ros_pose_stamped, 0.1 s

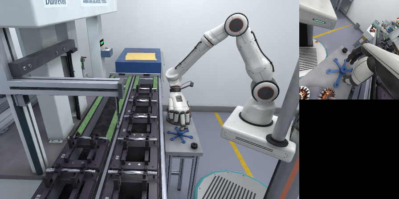R 409 202 853, 0 -1 -100, -72 69 -1, 56, tips 21 28 176, 33 105 178, 9 105 178, -14 57 94, -30 55 85. Base. Camera -21 1088 1494, 54 -72 -44, -80 -60 1
pose: {position: {x: 0.4092, y: 0.2022, z: 0.8534}, orientation: {x: -0.394, y: 0.919, z: -0.003, w: 0.000}}
gripper: {position: 0.0559}
thumb: {thumb_x: 0.0212, thumb_y: 0.0280, thumb_z: 0.1765}
index: {index_x: 0.0335, index_y: 0.1053, index_z: 0.1778}
middle: {middle_x: 0.0086, middle_y: 0.1052, middle_z: 0.1776}
ring: {ring_x: -0.0139, ring_y: 0.0573, ring_z: 0.0938}
little: {little_x: -0.0301, little_y: 0.0552, little_z: 0.0847}
base: {forward: 0.0000, left: 0.0000, turn_left: 0.000}

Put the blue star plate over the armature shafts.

pose: {position: {x: 0.4081, y: 0.2028, z: 0.8407}, orientation: {x: -0.398, y: 0.918, z: -0.005, w: 0.004}}
gripper: {position: 0.0558}
thumb: {thumb_x: 0.0212, thumb_y: 0.0283, thumb_z: 0.1765}
middle: {middle_x: 0.0086, middle_y: 0.1054, middle_z: 0.1780}
ring: {ring_x: -0.0140, ring_y: 0.0579, ring_z: 0.0929}
little: {little_x: -0.0297, little_y: 0.0551, little_z: 0.0848}
base: {forward: 0.0000, left: -0.0001, turn_left: 0.000}
